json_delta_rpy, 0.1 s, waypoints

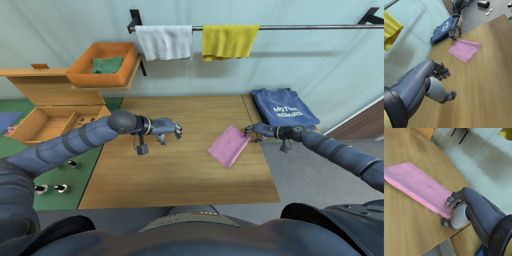R 479 -349 832, 13 22 -97, 64 73 25, 34, tips 15 22 124, 21 72 125, 4 72 125, -12 72 122, -28 74 109. L 408 71 973, 5 -9 -99, -44 89 -10, 44, tips 15 -17 124, 21 -76 125, 4 -76 125, -12 -77 121, -27 -79 109. Base. Head -3 54. Camera 123 -4 1453, 58 -3 -81, -5 -100 0

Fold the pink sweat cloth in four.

{"right": {"position": {"x": 3.0, "y": 3.4, "z": -3.0}, "rotation": {"roll": -2.4, "pitch": 1.5, "yaw": -0.6}, "thumb": {"thumb_x": -0.2, "thumb_y": -0.1, "thumb_z": 0.0}, "index": {"index_x": 0.0, "index_y": -0.1, "index_z": 0.0}, "middle": {"middle_x": 0.0, "middle_y": -0.1, "middle_z": 0.0}, "ring": {"ring_x": 0.0, "ring_y": 0.4, "ring_z": 0.0}, "little": {"little_x": 0.1, "little_y": 0.3, "little_z": 0.0}}, "left": {"position": {"x": 0.1, "y": 0.0, "z": 0.0}, "rotation": {"roll": 0.0, "pitch": 0.1, "yaw": 0.4}, "thumb": {"thumb_x": 0.2, "thumb_y": 0.4, "thumb_z": 0.0}, "index": {"index_x": -0.2, "index_y": 0.8, "index_z": 0.0}, "middle": {"middle_x": 0.0, "middle_y": 0.1, "middle_z": 0.0}, "ring": {"ring_x": 0.0, "ring_y": 0.2, "ring_z": 0.0}, "little": {"little_x": 0.1, "little_y": -0.3, "little_z": 0.1}}, "base": {"forward": 0.2, "left": 0.0, "turn_left": 0.0}, "head": {"pan": 0.1, "tilt": 0.0}}
